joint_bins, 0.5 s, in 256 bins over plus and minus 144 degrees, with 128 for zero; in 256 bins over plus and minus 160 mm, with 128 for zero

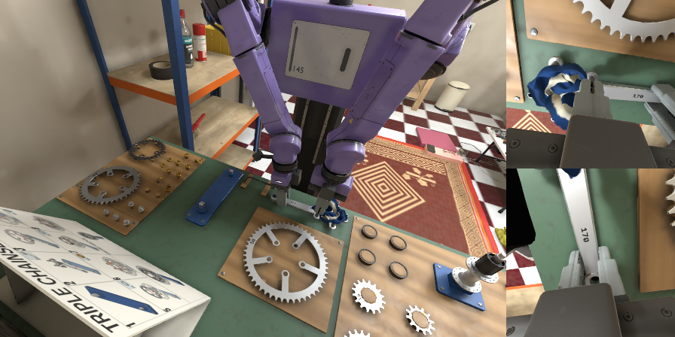R joints 114 -9 36 109 -70 -26 13, 343 10 10, -1 14 -99, 100 4 0, 21. L joints 132 -5 19 124 -48 -15 70, 361 120 51, 0 0 -100, -2 -100 0, 3. Torso joints 817. Base. Camera 840 99 546, -70 -28 -65, -43 90 8

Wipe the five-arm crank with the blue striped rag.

128 128 128 128 128 128 128 0 127 128 128 128 128 128 128 14 128 128 128 128
